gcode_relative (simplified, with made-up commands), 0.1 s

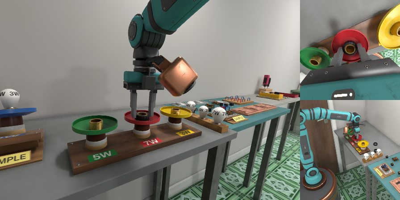R 612 33 844, 0 1 -100, -11 -99 -1, 44. Camera 226 237 978, 84 -50 -21, -50 -87 5

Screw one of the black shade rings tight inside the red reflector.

G91 G1 X0.1 Y-0.1 Z0.0 A-0.2 B0.4 C-11.3 S38.4
